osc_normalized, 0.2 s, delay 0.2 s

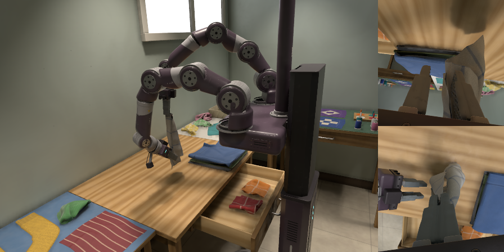R 491 39 1154, 8 5 -100, 34 -94 -2, 2. L 434 103 947, -10 -73 -67, 99 -14 1, 30. Base. Camera -282 989 1485, 53 -78 -32, -84 -54 -7

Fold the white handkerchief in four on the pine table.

[0.000, 0.000, 0.000, 0.000, 0.000, 0.000, 0.88, 0.000, -0.007, -0.005, 0.000, 0.000, 0.000, 0.36, 0.000, 0.000, 0.000]
